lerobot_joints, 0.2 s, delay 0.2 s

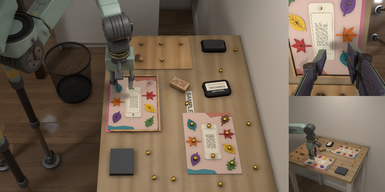R joints -66 106 71 136 67 91 17, 537 -34 68, 3 1 -100, -100 0 -3, 37. Torso joints 568. Base. Camera 602 -821 1016, 0 61 -79, 100 0 0
{"j1.pos": -65.8, "j2.pos": 106.0, "j3.pos": 70.9, "j4.pos": 136.3, "j5.pos": 67.0, "j6.pos": 91.1, "j7.pos": 16.8, "grip.pos": 31, "t1.pos": 568.0, "forward.pos": 0.0, "left.pos": 0.0, "turn_left.pos": 0.0}

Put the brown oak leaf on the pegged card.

{"j1.pos": -83.7, "j2.pos": 104.6, "j3.pos": 72.8, "j4.pos": 131.4, "j5.pos": 71.9, "j6.pos": 92.3, "j7.pos": 10.9, "grip.pos": 31, "t1.pos": 567.9, "forward.pos": -0.2, "left.pos": 0.0, "turn_left.pos": 0.0}
